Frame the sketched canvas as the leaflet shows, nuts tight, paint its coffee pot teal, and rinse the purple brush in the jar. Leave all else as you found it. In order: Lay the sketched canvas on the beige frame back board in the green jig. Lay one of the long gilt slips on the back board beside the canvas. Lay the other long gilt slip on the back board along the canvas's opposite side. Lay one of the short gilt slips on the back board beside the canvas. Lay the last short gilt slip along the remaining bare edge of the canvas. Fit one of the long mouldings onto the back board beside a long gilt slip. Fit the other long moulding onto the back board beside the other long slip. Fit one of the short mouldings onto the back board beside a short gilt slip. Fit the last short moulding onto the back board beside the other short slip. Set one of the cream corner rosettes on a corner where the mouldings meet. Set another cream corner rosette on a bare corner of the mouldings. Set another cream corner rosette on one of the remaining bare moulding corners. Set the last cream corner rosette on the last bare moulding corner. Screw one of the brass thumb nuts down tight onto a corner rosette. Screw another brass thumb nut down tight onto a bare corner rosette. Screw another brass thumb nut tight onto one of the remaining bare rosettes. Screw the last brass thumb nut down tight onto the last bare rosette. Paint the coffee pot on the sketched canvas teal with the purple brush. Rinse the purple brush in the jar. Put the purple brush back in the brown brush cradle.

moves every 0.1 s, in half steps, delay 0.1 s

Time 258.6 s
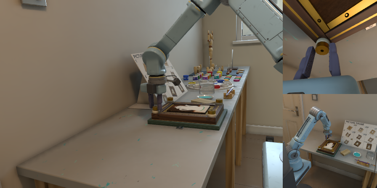C512 R515563471500600500576500435032e573461445

R505500514500396500500
R503500513500392500500
R501500513500392500500
R497498514500394500500
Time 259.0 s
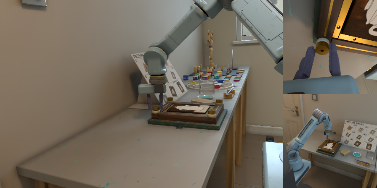C512 R516563473501600500600499509032e578464452

R495500513500398500500
R494500509500414500500
R495500505500436500500
R497500503500470500500
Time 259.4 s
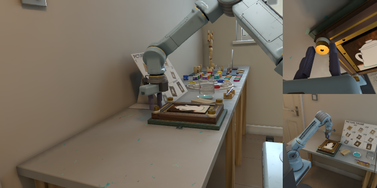C512 R515563476501600500570499571032e581468458

hold
R500500500
hold
hold
R496498499500494502500
